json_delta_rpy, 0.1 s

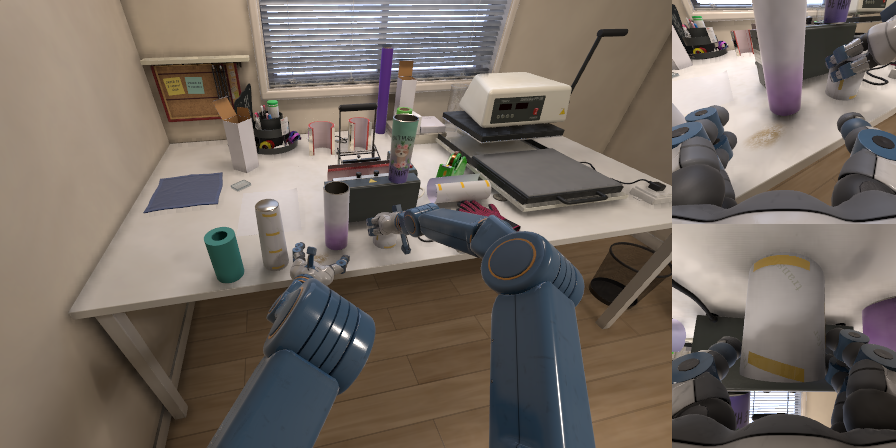R 760 -321 76, 78 7 -62, -9 100 0, 76, tips 0 -51 116, 15 48 117, -15 47 117. L 658 -100 73, 88 -46 -14, -46 -89 0, 102, tips 0 63 116, 15 -61 117, -16 -62 117. Camera 66 -18 631, 78 -16 -60, -20 -98 0

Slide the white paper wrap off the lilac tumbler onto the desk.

{"right": {"position": {"x": -7.7, "y": -0.5, "z": 6.1}, "grip": 0.83, "thumb": {"thumb_x": 0.0, "thumb_y": -5.7, "thumb_z": 0.0}, "index": {"index_x": 0.0, "index_y": 4.7, "index_z": 0.0}, "middle": {"middle_x": 0.0, "middle_y": 5.7, "middle_z": 0.0}}}
